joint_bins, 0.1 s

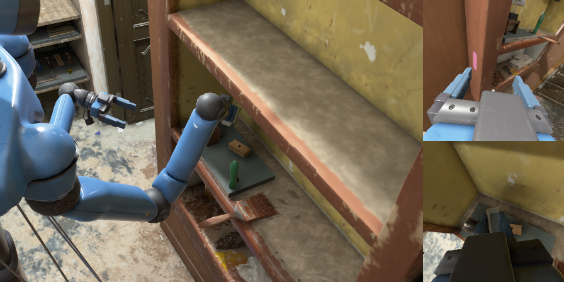R joints -15 38 109 18 -100 -10, 654 8 1331, 60 47 -65, 60 -80 -3, 25. L joints 55 -5 119 80 -102 -69, 417 326 1162, 72 -65 -24, -67 -75 0, 94. Torso joints 826. Base. Camera 54 -920 2235, 37 63 -68, 88 -47 4

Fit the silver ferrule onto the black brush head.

130 130 125 140 126 120 1 128 128 128 128 128 128 255 128 128 128 128
